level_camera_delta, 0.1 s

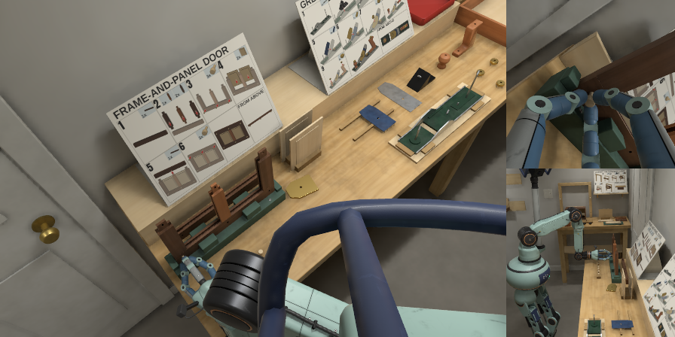R -269 978 381, -63 6 78, 65 -50 57, 9, tips 0 -13 146, 10 6 146, -10 6 146. Base. Camera 1890, -8 82 56, 100 10 0

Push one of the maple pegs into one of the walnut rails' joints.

R497500504500500500491t500506497i492495496m508495495 B500500500
